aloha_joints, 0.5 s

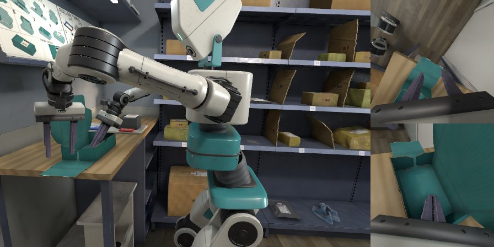R joints 98 40 -110 98 -94 42 -1, 573 -94 20, 38 40 -83, 85 -51 14, 3. L joints 111 35 -111 88 104 -71 1, 553 165 88, 17 -12 -98, 74 67 5, 56. Torso joints 310. Base. Camera 119 782 339, 4 -98 -21, -100 -4 4
[1.939, 0.616, -1.936, 1.536, 1.823, -1.242, 0.016, 0.44, 1.705, 0.705, -1.912, 1.707, -1.634, 0.728, -0.024, 0.02, 0.310, 0.000, 0.000, 0.000]

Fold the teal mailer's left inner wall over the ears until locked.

[1.777, 0.785, -1.948, 1.554, 1.724, -1.082, -0.398, 0.44, 1.691, 0.692, -1.922, 1.695, -1.644, 0.725, -0.020, 0.05, 0.309, 0.000, 0.000, 0.000]
